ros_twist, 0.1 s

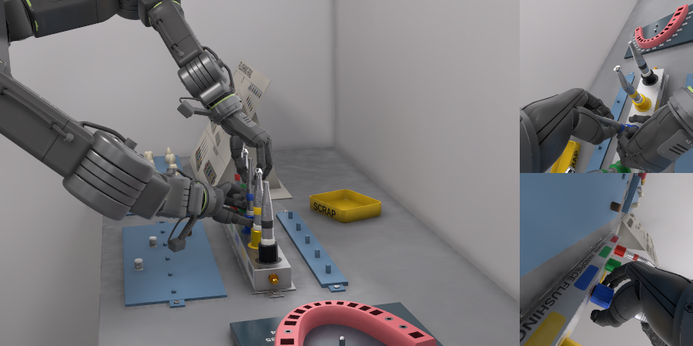R 542 8 56, 91 -1 -41, 1 100 0, 40, tips 13 13 104, 20 66 105, 5 65 105, -8 34 54, -18 33 49. L 538 10 134, -1 1 -100, -83 56 2, 8, tips 11 -30 104, 19 -51 105, 3 -49 105, -11 -45 102, -24 -46 92. Base. Camera 329 -1433 514, 15 96 -25, 99 -16 -3

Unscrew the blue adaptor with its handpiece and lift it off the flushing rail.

right_twist: {linear: {x: 0.000, y: -0.001, z: 0.004}, angular: {x: 0.00, y: 0.00, z: -0.48}}
right_gripper: {position: 0.040}
right_thumb: {thumb_x: 0.000, thumb_y: 0.000, thumb_z: 0.000}
right_index: {index_x: 0.000, index_y: 0.000, index_z: 0.000}
right_middle: {middle_x: 0.000, middle_y: 0.000, middle_z: 0.000}
right_ring: {ring_x: 0.000, ring_y: 0.000, ring_z: 0.000}
right_little: {little_x: 0.000, little_y: 0.000, little_z: 0.000}
left_twist: {linear: {x: -0.003, y: -0.003, z: 0.001}, angular: {x: -0.01, y: -0.02, z: 1.98}}
left_gripper: {position: 0.000}
left_thumb: {thumb_x: 0.000, thumb_y: 0.000, thumb_z: 0.000}
left_index: {index_x: 0.000, index_y: 0.000, index_z: 0.000}
left_middle: {middle_x: 0.000, middle_y: 0.000, middle_z: 0.000}
left_ring: {ring_x: 0.000, ring_y: 0.000, ring_z: 0.000}
left_little: {little_x: 0.000, little_y: 0.000, little_z: 0.000}
cmd_vel: {linear: {x: 0.000, y: 0.000}, angular: {z: 0.00}}
